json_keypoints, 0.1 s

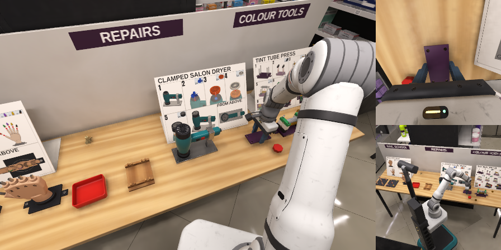R 592 -19 19, 0 0 -100, 85 53 0, 53. Base. Camera 1 170 669, 65 17 -74, 25 -97 0
{"arm": {"points": [592.0, -18.4, 139.5, 560.7, -38.1, 19.7, 622.5, 0.8, 19.3]}, "base": [0.0, 0.0, 0.000]}

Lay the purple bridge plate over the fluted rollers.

{"arm": {"points": [592.3, -18.5, 146.7, 565.7, -35.1, 26.8, 617.9, -2.2, 26.6]}, "base": [0.2, 0.0, 0.000]}
